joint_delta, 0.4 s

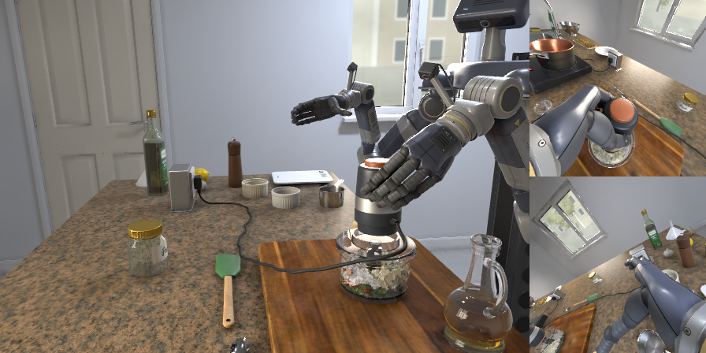R joints 32 50 -38 119 43 -74 88, 519 -52 274, 29 89 -34, 95 -31 0, 96, tips 15 -36 106, 21 130 107, 4 130 108, -12 131 105, -30 124 85. L joints 66 61 -27 89 43 -85 55, 542 515 220, 60 -37 -71, -53 -85 0, 67, tips 15 -8 125, 20 -93 128, 3 -88 125, -12 -90 122, -28 -92 108. Torso joints 569. Camera 777 1154 403, -7 -97 -25, -100 8 -2

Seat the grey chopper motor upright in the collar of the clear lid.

R501499500501500500500500t500500500i500499500m500500500r500500500l500501500 L502493499504497503498485t505457490i500510501m500514499r500500500l500499500
